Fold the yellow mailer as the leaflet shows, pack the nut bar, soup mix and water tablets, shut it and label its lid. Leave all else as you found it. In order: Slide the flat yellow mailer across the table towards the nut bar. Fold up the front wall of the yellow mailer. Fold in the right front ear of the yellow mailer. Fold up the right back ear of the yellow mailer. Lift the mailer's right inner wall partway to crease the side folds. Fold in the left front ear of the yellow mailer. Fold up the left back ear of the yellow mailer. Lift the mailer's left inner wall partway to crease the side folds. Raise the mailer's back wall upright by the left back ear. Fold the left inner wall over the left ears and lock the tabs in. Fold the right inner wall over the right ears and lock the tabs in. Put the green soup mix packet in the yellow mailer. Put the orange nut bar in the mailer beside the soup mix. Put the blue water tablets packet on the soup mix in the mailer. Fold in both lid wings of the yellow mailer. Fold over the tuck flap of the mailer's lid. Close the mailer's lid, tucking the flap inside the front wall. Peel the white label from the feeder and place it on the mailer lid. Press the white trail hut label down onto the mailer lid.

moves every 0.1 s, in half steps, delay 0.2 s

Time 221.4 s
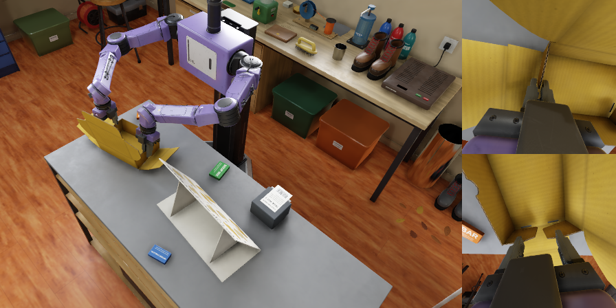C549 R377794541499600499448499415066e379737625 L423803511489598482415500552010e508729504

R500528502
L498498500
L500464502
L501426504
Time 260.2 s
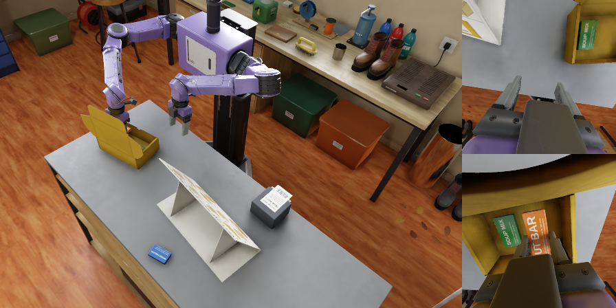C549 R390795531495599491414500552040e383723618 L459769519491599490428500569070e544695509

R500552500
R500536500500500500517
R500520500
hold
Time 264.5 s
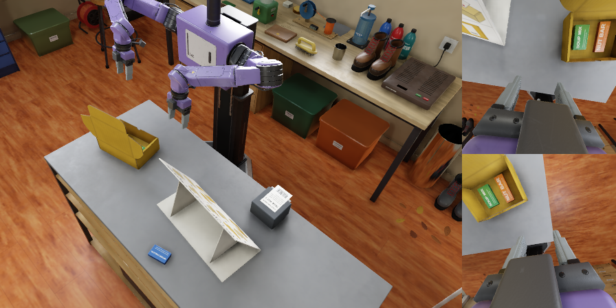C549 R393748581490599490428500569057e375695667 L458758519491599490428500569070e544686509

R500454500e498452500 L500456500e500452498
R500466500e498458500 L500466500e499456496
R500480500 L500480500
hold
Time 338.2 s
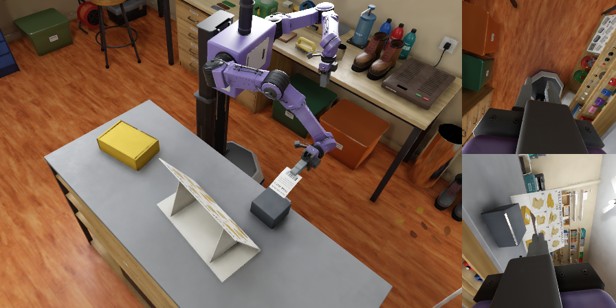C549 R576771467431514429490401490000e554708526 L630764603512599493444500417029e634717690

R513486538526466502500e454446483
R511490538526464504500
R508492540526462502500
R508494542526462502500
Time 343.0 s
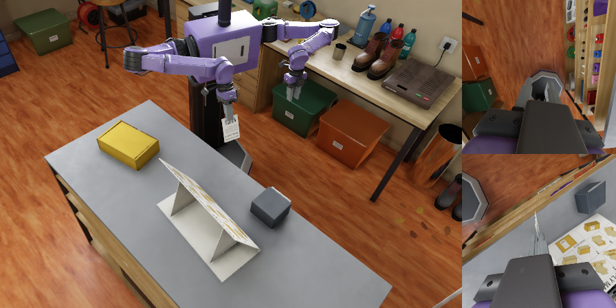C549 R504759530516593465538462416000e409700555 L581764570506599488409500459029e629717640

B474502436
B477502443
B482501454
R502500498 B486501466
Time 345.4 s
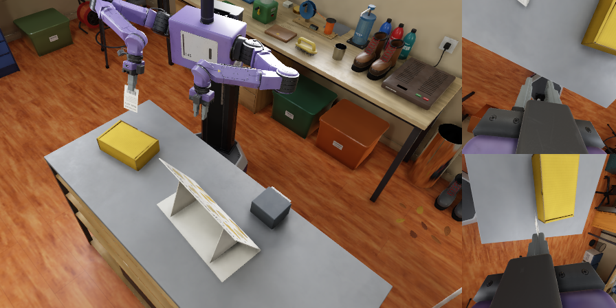C549 R399759571482593467456462418000e360700658 L477764535494599488412500547029e564717540

R502498500 B510500443
B508500453
B506500464
R502498498 B505500475
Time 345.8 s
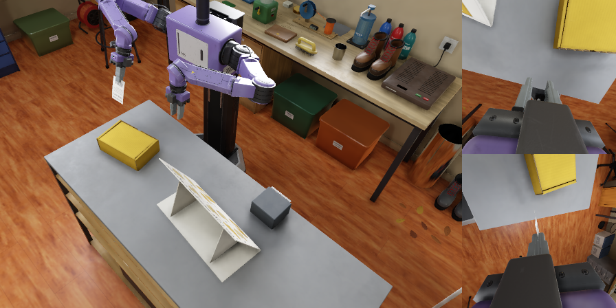C549 R381760587476593471441462429000e361700681 L451764535492599489423500564029e536717522

B503500487
R503500496 L504500499
hold
hold
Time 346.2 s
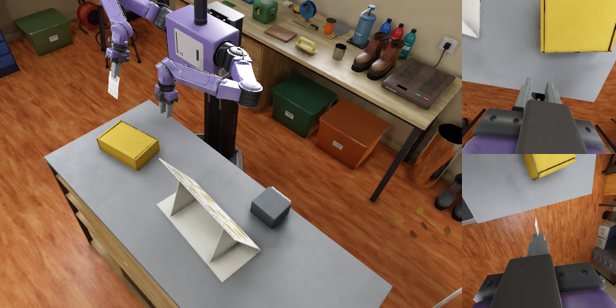C549 R377759592474593472436462433000e362700686 L443764537491599490428500569029e528717519

hold
hold
R501502496498500502500 L496500499500502500496
R510512471488498510500 L487504492500516498500
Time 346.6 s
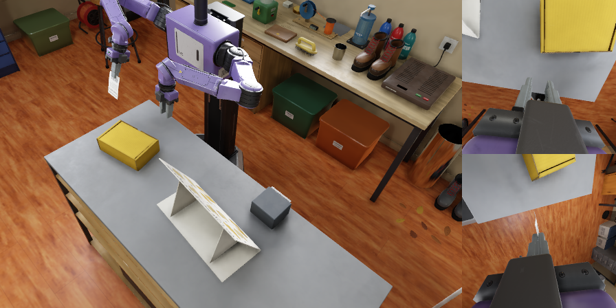C549 R377759592474593473436462433000e362700685 L444764536491599490427500569029e529717519

R522522445475496519500 L476508484501530496495
R529532421466492525500 L465512477501542496500
R535534412462492527500e495502422 L459512474499546496500
R535534410462490529500e497508411 L459512474499548496500
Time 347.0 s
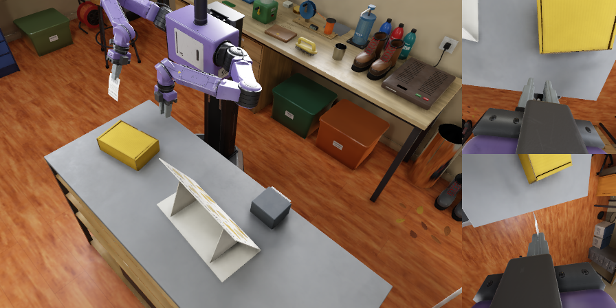C549 R379761587468588465440453435000e362699680 L441765535491599491435501576022e526718518

R537534412460492529500 L459512476499548496495
R539534415460490529500 L459512476499548496500e460520496
R539532415460492529500 L459512476499548496497e462522497
R539532413460490529500 L461514476499546494500e458522498
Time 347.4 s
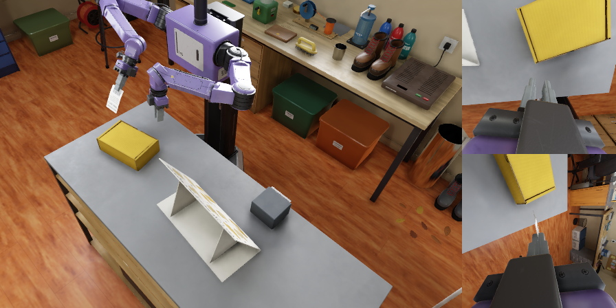C549 R383767574458575449451434443000e361700668 L435767531492599493454503589017e522719518

R539530413459492531500 L461512474499546494497e458518500
R539530413459490531500 L461512476499546494500e462516501
R541530415460492529500 L459512476501548496500e457518502
R540530417460490529500 L459512476501548496500e461518503
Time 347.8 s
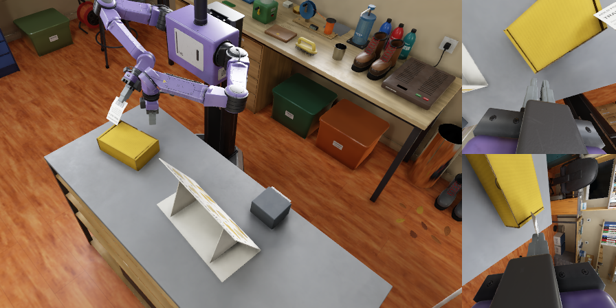C549 R390773558449551431468414460000e365707646 L428769527494600495483504599011e513723517

R542530417460492529500 L461512474501548496497e457518504
R542530419459490531500 L461512474499548496500
R539528423462492529500e561570416 L461512474499548496500
R530520446473494520500 L461512476499546496500
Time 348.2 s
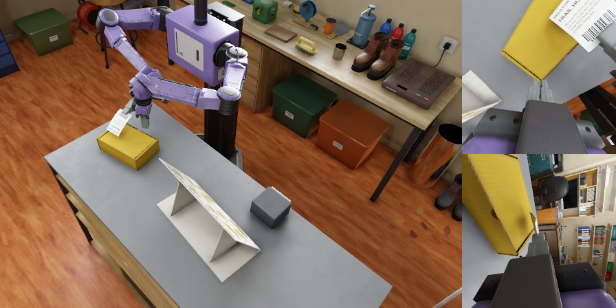C549 R395777546446529421482404477000e370715633 L422771523495600496508504600006e508725518

R518510470484496512500 L461512476499546496497e452520511
L461512476499546496500e456522512
L463510478499544496500e458520512
L472506484498532498500e470512510
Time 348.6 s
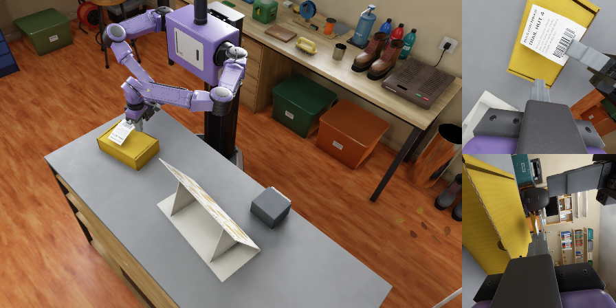C549 R401781535447507416496400494000e378725622 L415773518497600497537503593000e499729520

L485504490
hold
L500500498500502500500
hold
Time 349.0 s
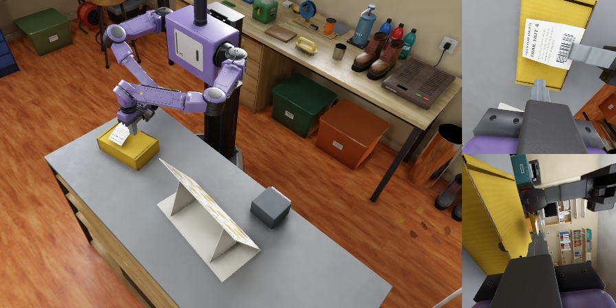C549 R401781535447507415496400494000e378725622 L411775516499600497552503585000e495730521

hold
hold
R500512500502502498500 L474510500
R500524500507504497500 L449520501
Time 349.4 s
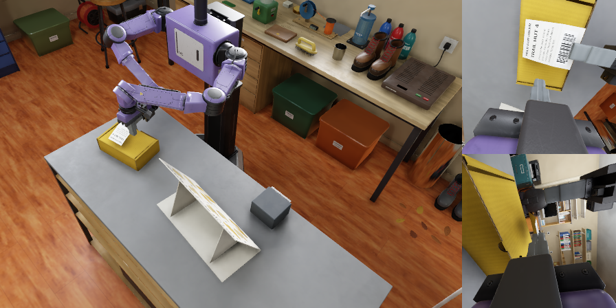C549 R401781535447507415496400494000e378725622 L410775515499600498553503585000e494730521

R500532500509504493500 L425532501
R498532502511502492500 L419536502
R501528504511500492500 L425540503e425520542
R503526505513500492500 L436542507498502502500e436522539
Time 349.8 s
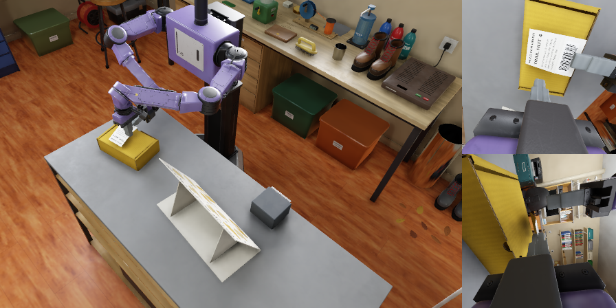C549 R401784535446511417494401491000e379727621 L403778515499600498553502585000e485732525

R505524507513500492500 L452550509e449526533
R505524505513500492500 L464554511e464528527
R503516505 L479552507e482522516
L489542505e491522509
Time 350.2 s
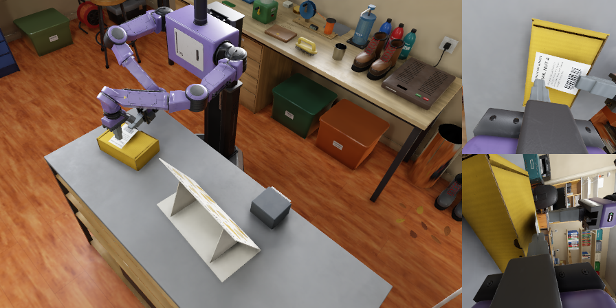C549 R401789536446519418489402484000e379726621 L392785516499600497554503584000e475735531

L498534500e500514502
R500500500500500500507 L500526500e500514502
L500518500
L500510500
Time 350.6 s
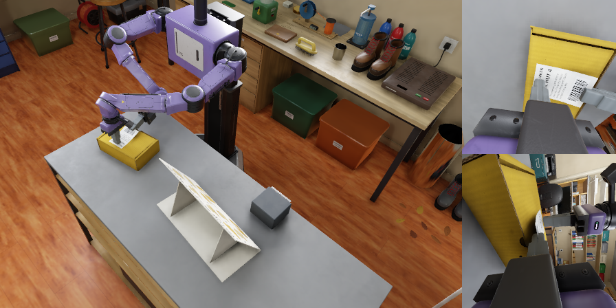C549 R401790536447523418488403481000e378726621 L390792517498600497554503584000e474738533

R502500502
R505500507500500500504
R517496525502500498500
R528496542507500497500
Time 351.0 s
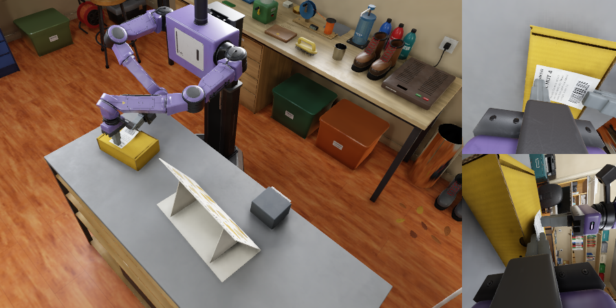C549 R402790536447522418488403481005e378726621 L390793517498600497554504584000e474739533

R532508547511498494500
R529524538513498492500 L502510502
R516542516514498490500 L510510516
R504548501513500492503 L520512531
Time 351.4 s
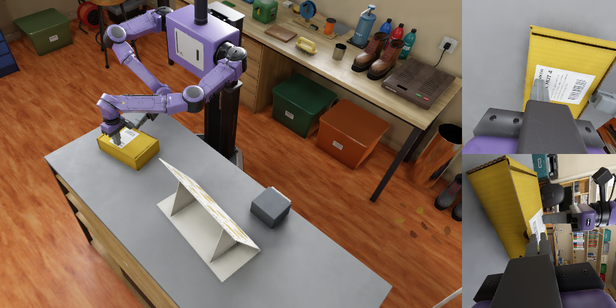C549 R406790542447525419486403479008e377726622 L390793517498600497554504584000e474739533

R499536494509500495503 L528512544
R497520493505500497497 L531512551
L533512549
R498520498505500497497 L532512547e531510482
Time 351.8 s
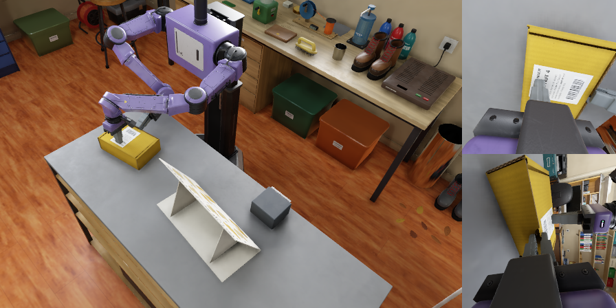C549 R407795544449532420483405473013e378727622 L393793522497600496554505584000e479739530

L532512545e531512484
L532512547
L534512547
R500520500507500495500 L532508547
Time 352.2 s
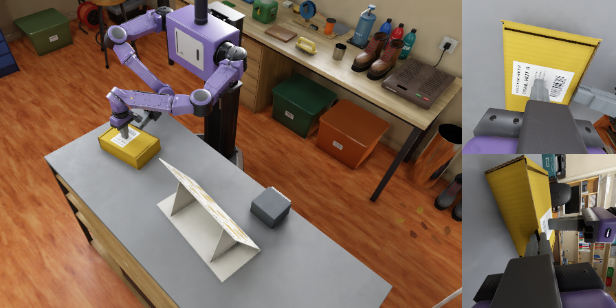C549 R407795544449531420484405474008e378727622 L398793529497600496554505584000e484740527

R503514508511500492500 L526486532
R503504519518502488509 L520460513505500497511e516480490
R490488527523506481500 L522436485502498498500
R467462530525514479513e466450542 L529424470502500498526
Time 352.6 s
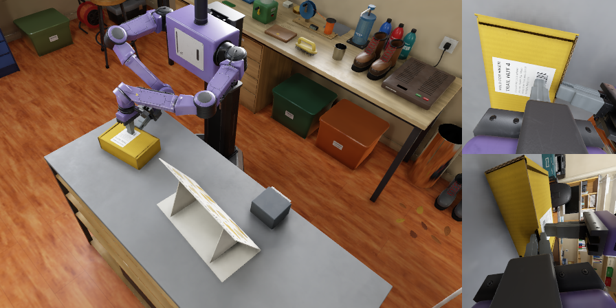C549 R408795544449531420484405473007e378727622 L402793536498600496554505584000e486739525

R449446533525520477500e460442555 L540420457
R441444534525522479513e461444559 L548422450500500500515
R439444532525522479500e465446562 L553426443
R437444527525522479513 L554428437500500500515
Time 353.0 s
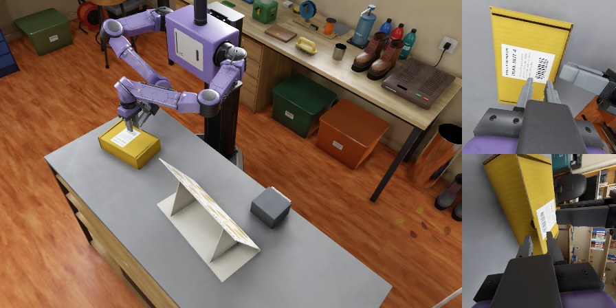C549 R404791549449547428472412462030e373720628 L407782532498600497554503584026e491733523

R439444528527522478500 L553428439
R443448528525522479500 L549432442
R460462523518516486500 L536450461e527482494
R478480513 L522474477e517492496
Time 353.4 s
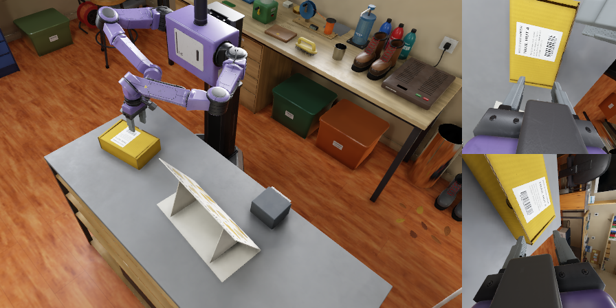C549 R392781555447565445454424454056e367709640 L416768521498600497554504584056e501726519

R492494503e497500506 L507492491e504500499
hold
hold
hold
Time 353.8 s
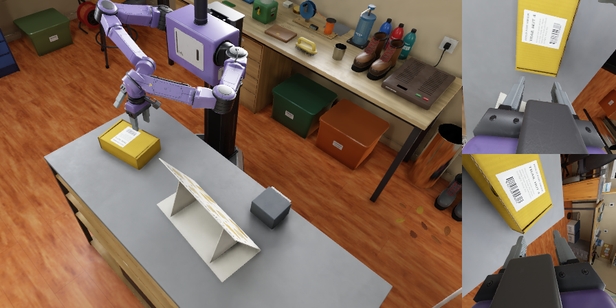C549 R389777557448570452448429452056e366707642 L420764517498600497554503584056e504725519

hold
hold
hold
R500502500500500498500
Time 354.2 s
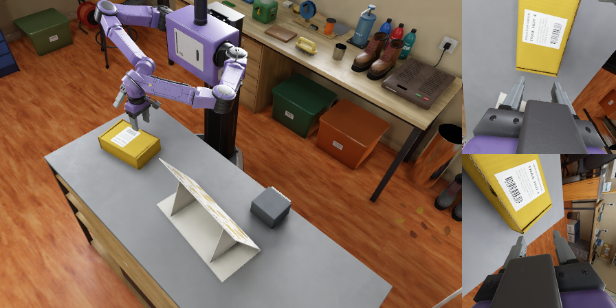C549 R389777557448570452448429452056e366708642 L420763517498600497554503584056e503725519

hold
R500500502
hold
hold
hold
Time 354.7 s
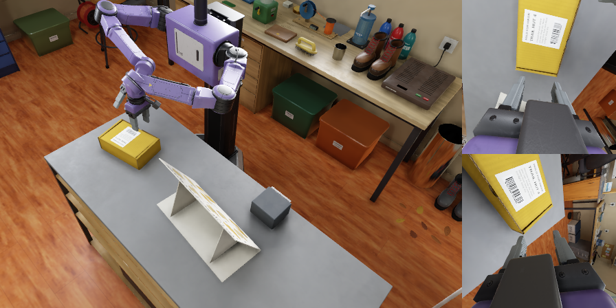C549 R389777557448571452448429452056e366708643 L420764517498600497554503584056e503725519

hold
hold
hold
hold
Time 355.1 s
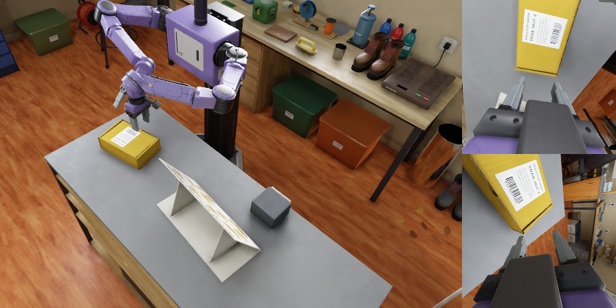C549 R389777557448571452448429452056e366708643 L420764517498600497554503584056e503725519

hold
hold
hold
hold
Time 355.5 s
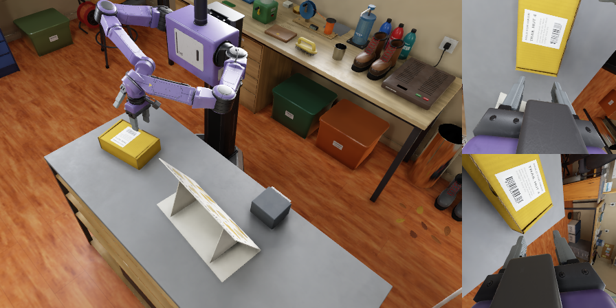C549 R388777557448571452448429452056e366708643 L420764517498600497554503584056e503725519

done
